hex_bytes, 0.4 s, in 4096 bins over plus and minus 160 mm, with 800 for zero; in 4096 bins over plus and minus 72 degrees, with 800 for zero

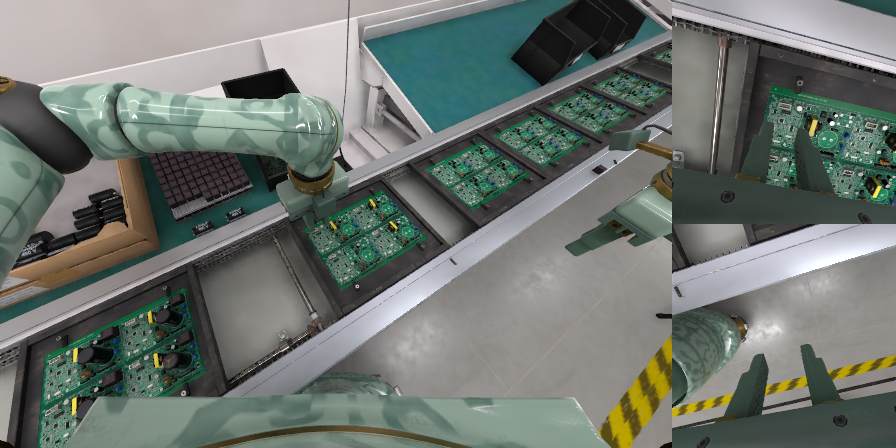R 404 320 171, 0 100 1, 88 0 47, 34. L -38 381 251, -1 100 1, 85 0 52, 22. Base. Head 0 57. Camera 493, 0 84 54, 100 0 0

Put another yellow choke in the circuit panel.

800800800800800800B0289723A71A7F482C802CC2800800800800800
